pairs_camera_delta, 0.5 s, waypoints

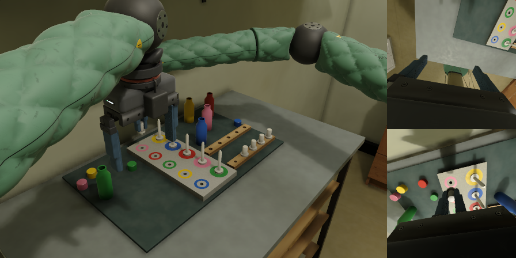R -163 -10 988, -1 86 51, 68 -37 63, 14. L -82 32 546, -1 86 51, 67 -38 64, 110. Base. Camera 610, 1 -86 -51

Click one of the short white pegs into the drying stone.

R: position x=-1 y=+26 z=+18 rotation rx=+0.3 ry=+0.2 rz=+0.4 grip=-14 | L: position x=+1 y=-1 z=+0 rotation rx=+0.0 ry=+0.0 rz=+0.1 | base forward=+0 left=+0 turn_left=+0.1
